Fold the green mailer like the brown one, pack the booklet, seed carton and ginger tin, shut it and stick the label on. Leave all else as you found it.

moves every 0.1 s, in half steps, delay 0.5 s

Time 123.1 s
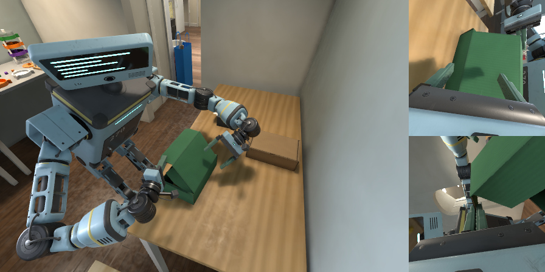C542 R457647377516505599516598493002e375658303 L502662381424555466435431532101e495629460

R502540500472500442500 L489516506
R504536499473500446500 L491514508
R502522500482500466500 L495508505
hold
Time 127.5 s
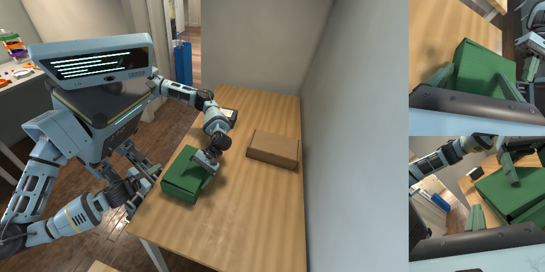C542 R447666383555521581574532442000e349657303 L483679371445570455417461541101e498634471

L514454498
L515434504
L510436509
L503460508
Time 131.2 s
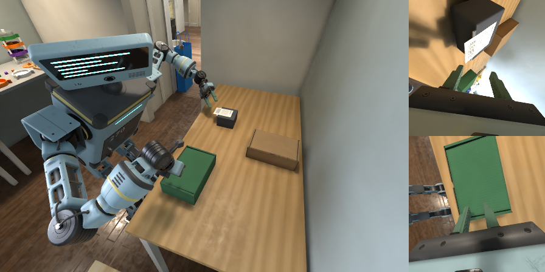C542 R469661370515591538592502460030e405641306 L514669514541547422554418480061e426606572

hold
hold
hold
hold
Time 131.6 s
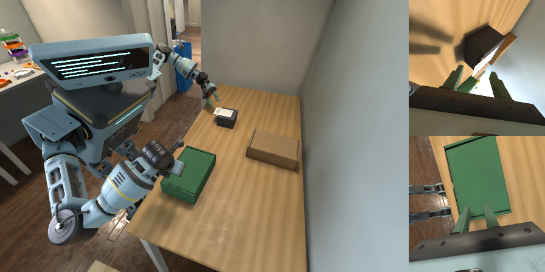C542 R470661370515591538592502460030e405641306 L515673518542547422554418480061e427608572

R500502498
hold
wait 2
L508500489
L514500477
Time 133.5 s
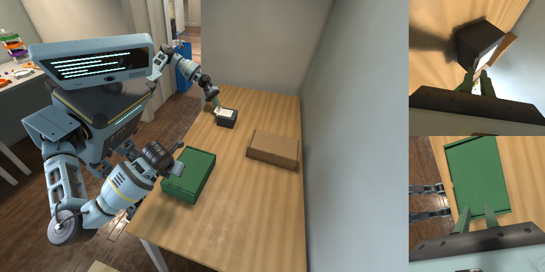C542 R469661370515591538592502460030e405641306 L521673509543547423555419481002e433609572

L495436493500502500500
L484452452502512500500
L474468407504524501500
L469478384507538503500
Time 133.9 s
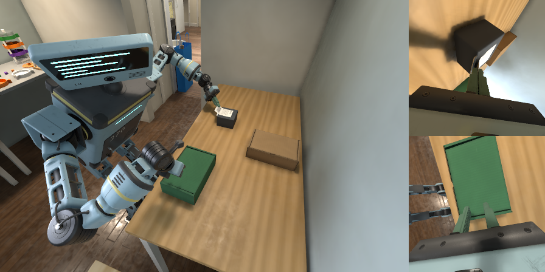C542 R470661370515591538592502460030e405641306 L521668509542547423555419481000e431607572

L468480380509548505500e571516488
L466482382509552505500
L466484382509552505500
L467490386509550505500
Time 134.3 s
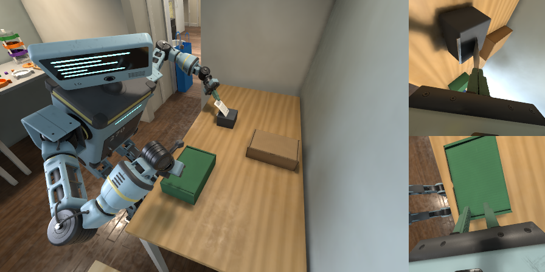C542 R470661370515591538592502460030e405641306 L517657499535549420553419474000e431602571

L470494389507550505500
L470496389507550505500e614624428
L470498389509548503500
L469498388509548503500
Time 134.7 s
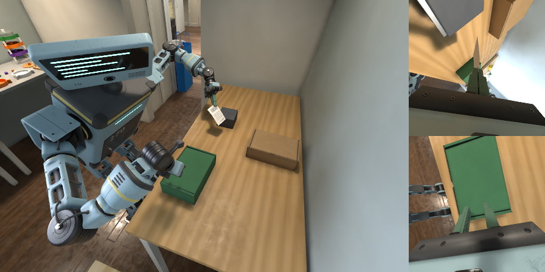C542 R470661370515591538592502460030e405641306 L510654477507554416543423453000e449609567

L467502386509550505500
L465502386509550505500
L465502386509550505500
L465502388509550505500
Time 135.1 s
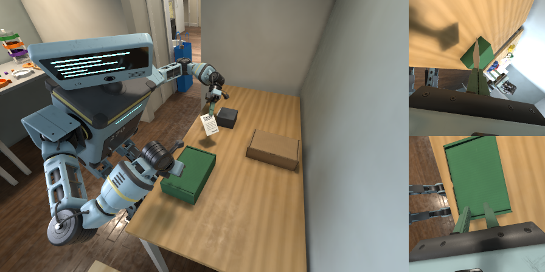C542 R470661370515591538592502460030e405641306 L504652453475559423525427436000e473633552

R500500500 L464502390509550505500
L464502390509548503500
L466504390509546503500
L465506388506532501500
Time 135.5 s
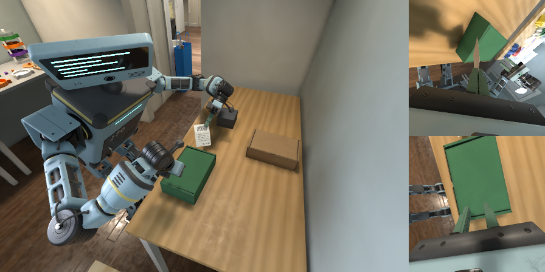C542 R470661370515591538592502460030e405641306 L496653426445563445498433426000e492643521

L466506390502514500500
L475516425
L491528471
L508544511
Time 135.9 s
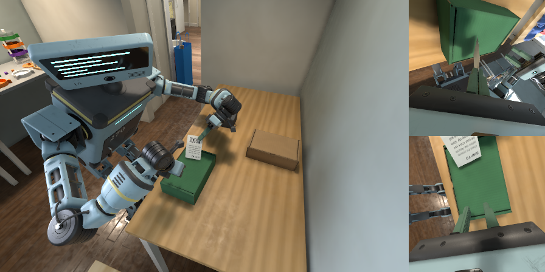C542 R470661370515591538592502460030e405641306 L490653406429564470475437426000e499641485

L515556532
L516564536
L513564528
L507544515
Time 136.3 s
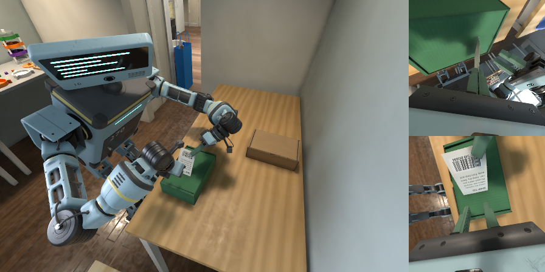C542 R470661370515591538592502460030e405641306 L483657387426564479467439428000e496640468

hold
hold
hold
hold
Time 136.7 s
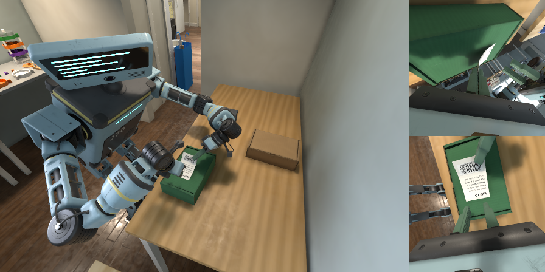C542 R470661370515591538592502460030e405641306 L486669394426564478468438428000e496646475

R519518527
R535540553
R535560555
R529566538
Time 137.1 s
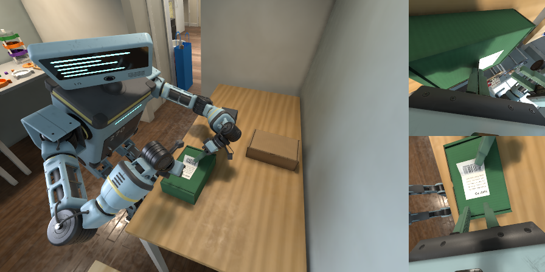C542 R470661370515591538592502460030e405641306 L487671394426564478468438428000e496647476

R515556520
R505538507 L500500500502500500518
R500520500 L500498500
L500492500500500502500
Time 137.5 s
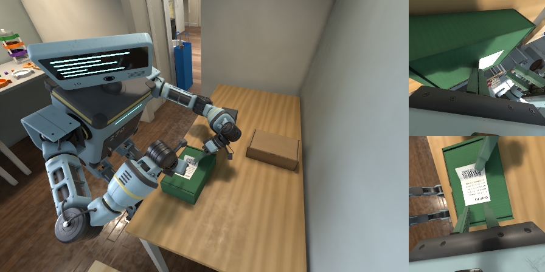C542 R475668378515591538592502461030e411645312 L487671394426564478468438428000e496647476

hold
hold
hold
L506498499
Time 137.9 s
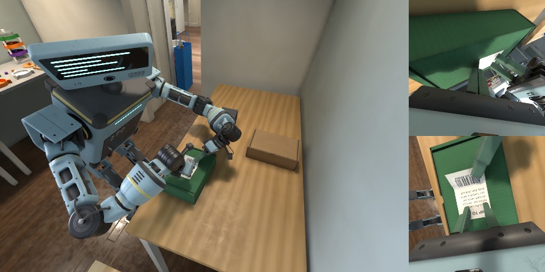C542 R477675381516591538592501460030e411649314 L487671394427564478468439428009e496647476

L519488505
R500512502 L533478517
R504496510 L534478557
R507480519 L526480595500500500532
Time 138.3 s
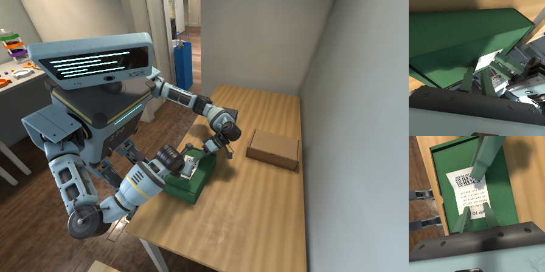C542 R477675381516591538592500460030e411649314 L486670394426564478468438428018e496647476

R517482540 L535474612e514476595
R520500549 L551460601e513454577
R514520534 L568448582e516432546
R506526509 L573446561e513426520
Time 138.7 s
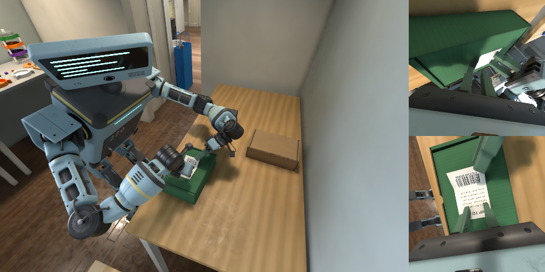C542 R477675381516591538592501460030e412649314 L491667397426564478468438428018e497645479

R500518500 L548462535e507452505
R500512500 L516486514
R503496508498500502500
R507480519
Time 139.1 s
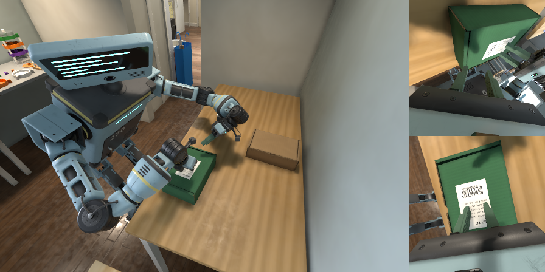C542 R481674389515591538592501461030e418649319 L500661419426564478468438428051e500636496

R516484538
R520500547
R514520534
R506526511
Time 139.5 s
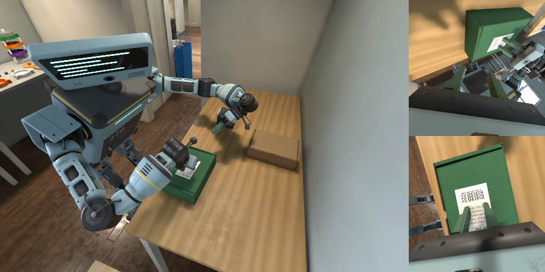C542 R481675390516591538592501460030e419649320 L509654426426564478468438428050e501630497

R500520500 L500500498
R500512498
R500492498
R497466494
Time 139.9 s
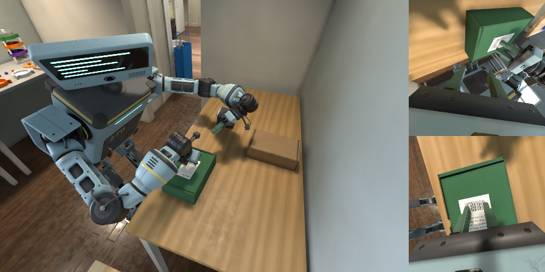C542 R484674398515592537592501461030e424648326 L509654426426564478468438428050e501630497

R487428480
R471408460500500500530
R459418436
R450440417
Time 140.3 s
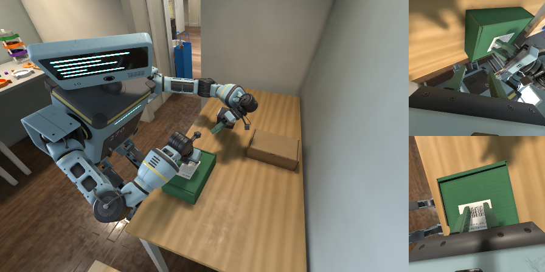C542 R485675398516591538592500460030e424648326 L508654426426564478468438428050e501630496

R446456406
R446470404500500502500
R445482400
R448490405
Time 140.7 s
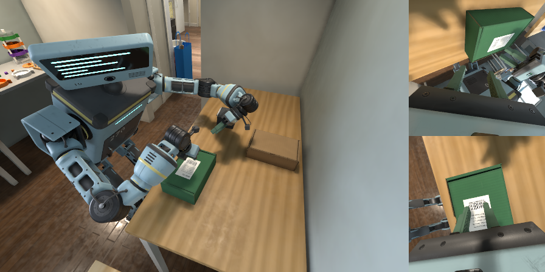C542 R481660392516591537592501460040e422641319 L509654426426564478468438428050e501630496

R468496438
R489500480
hold
R502500502
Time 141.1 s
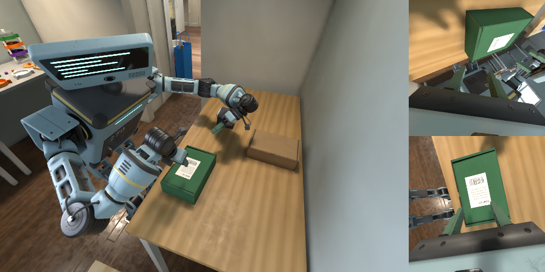C542 R469652372515591538592501460060e406638306 L509654426426564478468438428050e501630496

hold
hold
hold
L500500498
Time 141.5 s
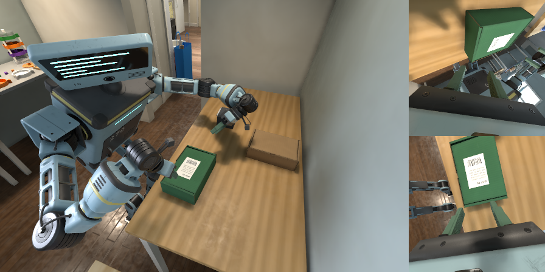C542 R463651362515591538592502460060e399638303 L509654426426564478468438428050e501630496

hold
hold
hold
hold
